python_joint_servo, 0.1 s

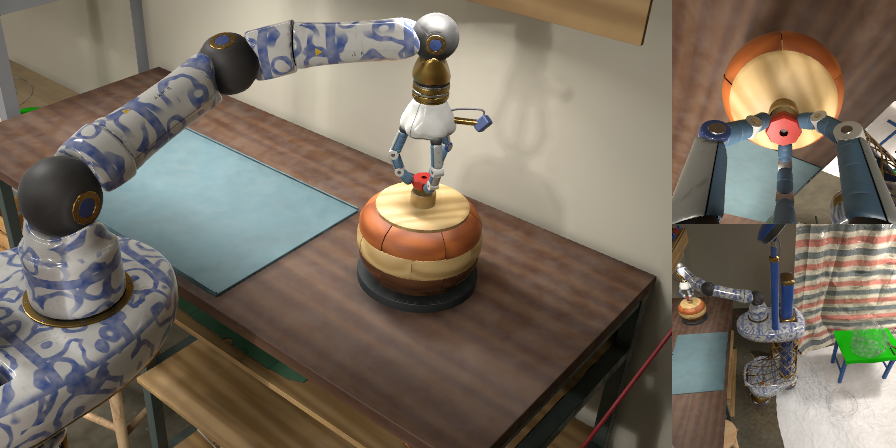R joints -8 72 -87 60 73 96 129, 618 -223 209, 0 0 -100, -100 2 0, 34, tips 0 -25 146, 21 13 146, -21 14 146. Torso joints 578. Base. Camera -410 -944 918, 63 56 -54, 67 -74 1
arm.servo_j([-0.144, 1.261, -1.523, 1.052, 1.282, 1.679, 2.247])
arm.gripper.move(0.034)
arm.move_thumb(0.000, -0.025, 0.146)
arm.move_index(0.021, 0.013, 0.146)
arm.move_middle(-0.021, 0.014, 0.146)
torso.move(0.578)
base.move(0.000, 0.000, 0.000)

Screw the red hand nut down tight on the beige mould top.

arm.servo_j([-0.144, 1.280, -1.554, 1.050, 1.314, 1.699, 2.617])
arm.gripper.move(0.019)
arm.move_thumb(0.000, -0.013, 0.141)
arm.move_index(0.004, 0.002, 0.137)
arm.move_middle(-0.005, 0.002, 0.137)
